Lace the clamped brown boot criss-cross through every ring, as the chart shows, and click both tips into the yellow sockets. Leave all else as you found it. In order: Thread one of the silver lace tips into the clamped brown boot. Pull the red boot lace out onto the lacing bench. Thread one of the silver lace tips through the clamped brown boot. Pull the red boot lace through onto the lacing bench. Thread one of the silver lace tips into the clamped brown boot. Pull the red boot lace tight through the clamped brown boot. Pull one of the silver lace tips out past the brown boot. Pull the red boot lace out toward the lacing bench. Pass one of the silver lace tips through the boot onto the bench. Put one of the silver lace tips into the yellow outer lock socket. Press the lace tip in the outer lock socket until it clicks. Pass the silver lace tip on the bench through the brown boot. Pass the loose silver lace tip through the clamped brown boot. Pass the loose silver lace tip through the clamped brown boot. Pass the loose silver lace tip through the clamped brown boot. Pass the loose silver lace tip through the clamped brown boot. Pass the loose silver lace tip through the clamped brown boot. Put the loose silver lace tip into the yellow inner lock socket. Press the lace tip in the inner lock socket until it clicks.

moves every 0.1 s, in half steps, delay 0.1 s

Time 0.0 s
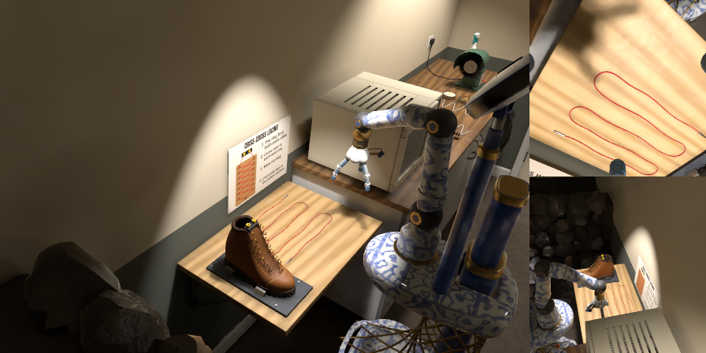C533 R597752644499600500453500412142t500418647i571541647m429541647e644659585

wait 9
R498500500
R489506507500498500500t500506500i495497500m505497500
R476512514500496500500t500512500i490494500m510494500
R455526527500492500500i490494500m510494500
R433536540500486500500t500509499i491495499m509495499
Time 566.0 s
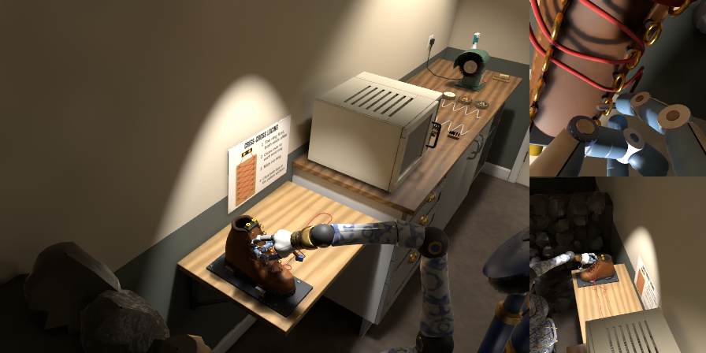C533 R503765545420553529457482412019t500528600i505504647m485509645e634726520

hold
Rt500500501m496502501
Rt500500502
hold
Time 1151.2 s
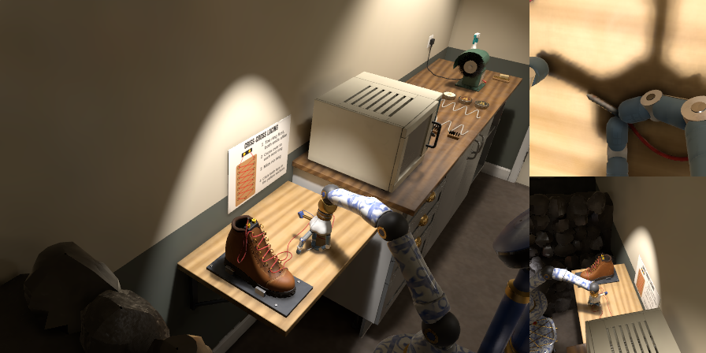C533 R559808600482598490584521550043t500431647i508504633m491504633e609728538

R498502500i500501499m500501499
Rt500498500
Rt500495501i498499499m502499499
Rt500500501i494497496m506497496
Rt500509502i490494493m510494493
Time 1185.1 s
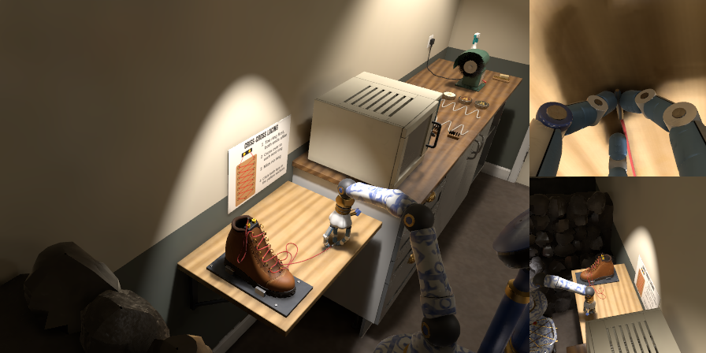C533 R581804607494600496508497400025t500491647i509505647m464521647e630724545

hold
R500500500i499499499
R498500499
Ri498498498
Ri497497498
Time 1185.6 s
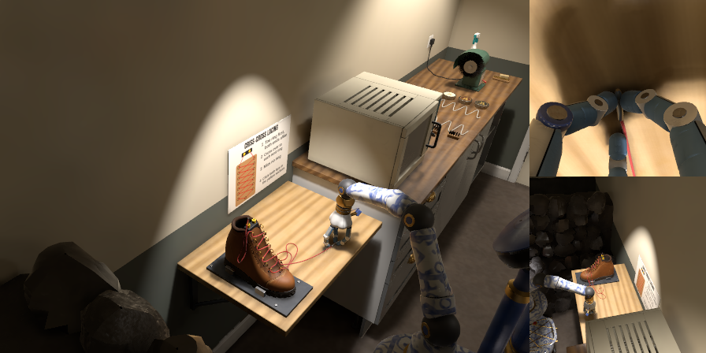C533 R581804607494600496508497400025t500491647i509506647m464521647e630724545

Ri496496497
Ri496495498
Rt500495499i505501500
Ri505501500
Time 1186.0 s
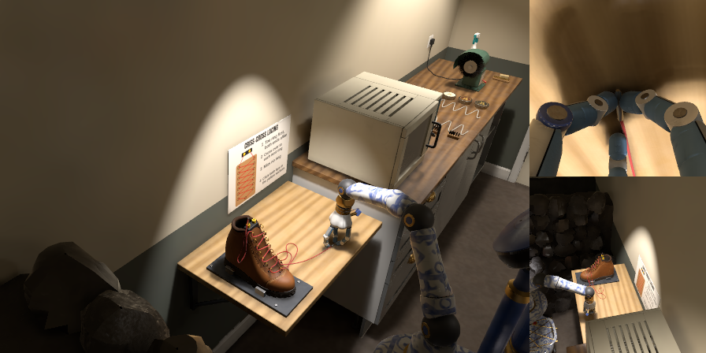C533 R581804607494600496508497400025t500491647i509506646m464521647e630724545

Rt500495499
Rt500494499i504503500
Rt500493500i504504500
Rt500495501
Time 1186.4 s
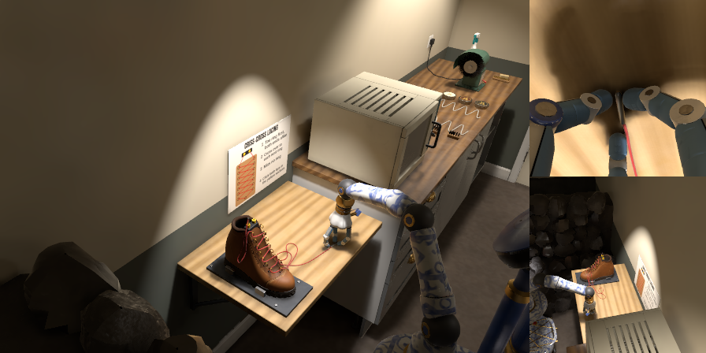C533 R581804607494600496508497400032t500485646i513507646m464521647e630724545

Rt500498501
hold
hold
Rt500501500
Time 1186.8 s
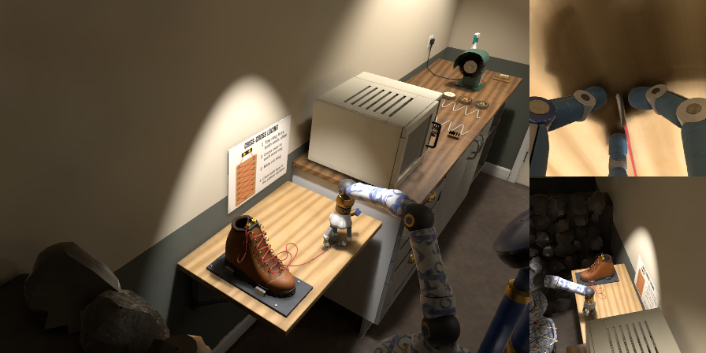C533 R581804607494600496508497400038t500480647i516510646m464521647e630724545

hold
hold
hold
R500490500
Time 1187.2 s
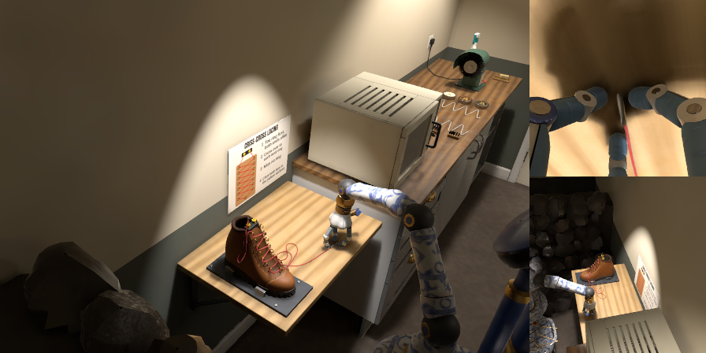C533 R581804607494600496508497400037t500481647i517510646m464521647e630724545

R500478500
R500464500
R502458500
R500462500
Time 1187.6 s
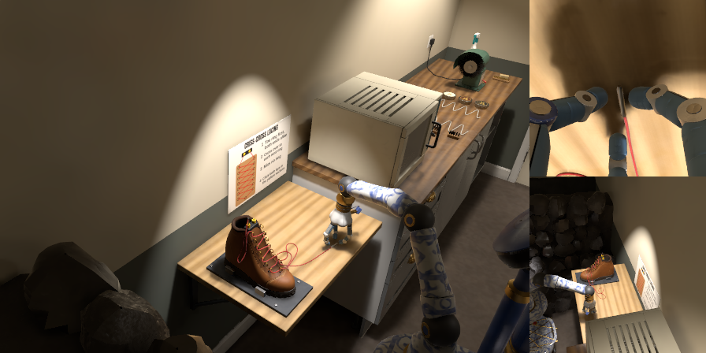C533 R581800607494600496508497400037t500481647i517510646m464521647e630723544

R500472500
R500486500
hold
hold
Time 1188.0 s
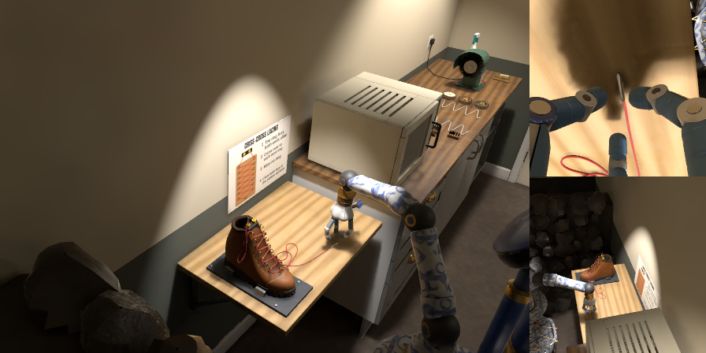C533 R581794607494600496508497400037t500481647i517510646m464521647e631722543

hold
R500498498501506498500
R497498497501514496500
R495496495504526493500
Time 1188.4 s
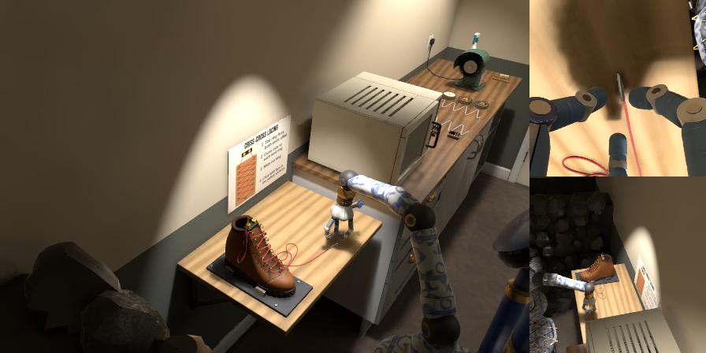C533 R581794607495600497505497400037t500481647i517510646m464521647e630722543

R495494495506538490500
R494490491509552488500
R491490490513562487500
R489490488518568488500
